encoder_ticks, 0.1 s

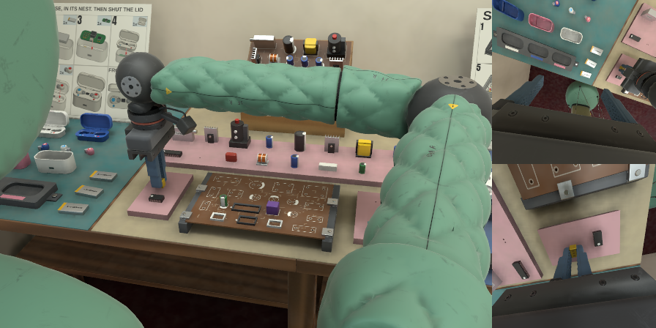R joints 90 23 -88 105 -90 92 -1, 699 72 853, 0 0 -100, -99 13 0, 11. L joints 92 54 -63 111 102 -116 60, 680 294 1086, 0 0 -100, 0 -100 0, 110. Torso joints 500. Camera -57 -213 1350, 85 12 -52, 12 -99 -4
3067,2309,1052,3243,1019,3097,2041,11,3092,2661,1330,3313,3204,732,2732,110,500

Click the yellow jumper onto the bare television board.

3071,2312,1056,3248,1025,3101,2042,0,3092,2661,1330,3314,3204,732,2733,110,500
